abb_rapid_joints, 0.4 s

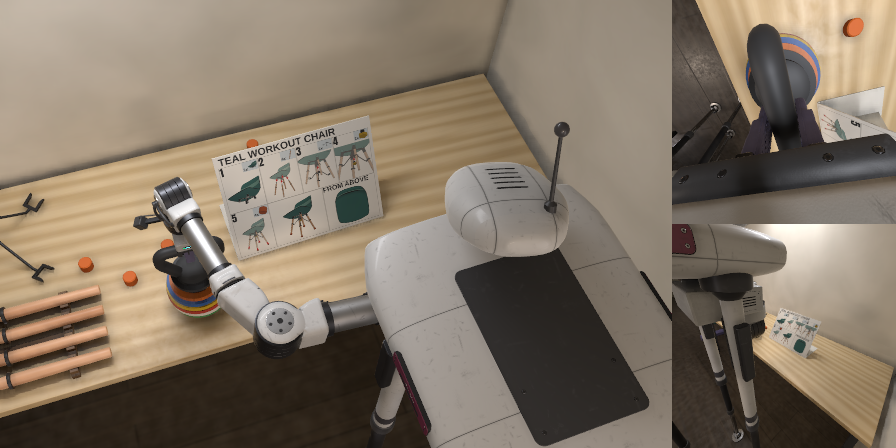R joints -96 96 85 82 85 95 -75, 576 482 954, 0 1 -100, 100 -1 0, 28. Torso joints 620. Base. Camera -317 470 2395, 50 -20 -84, -33 -94 2
MoveAbsJ [-96.1,96.0,85.4,81.6,85.3,95.3,-75.3], vmax, fine, tool0;
g_MoveTo 27.6;
Set_torso [619.9];
Set_base [0.0,0.0,0.0];

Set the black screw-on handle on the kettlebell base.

MoveAbsJ [-97.2,94.6,85.5,82.4,85.5,93.8,-74.9], vmax, fine, tool0;
g_MoveTo 0.2;
Set_base [0.0,0.2,0.0];
